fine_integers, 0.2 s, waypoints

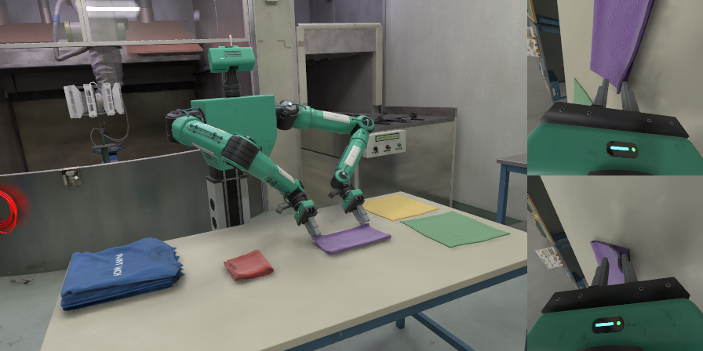R 481 113 838, 74 -3 -67, -67 3 -74, 24. L 491 346 838, 74 -3 -67, -67 3 -75, 24. Base. Camera 1513 -605 1383, -87 43 -23, 46 88 -7
48050,11272,83774,-16957,17661,-7868,2438,49145,34596,83790,-16922,17648,-7909,2396,0,0,0

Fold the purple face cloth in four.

45868,11424,87048,-18094,18976,-6390,2438,47033,34757,87098,-18138,18904,-6384,2395,6,70,0
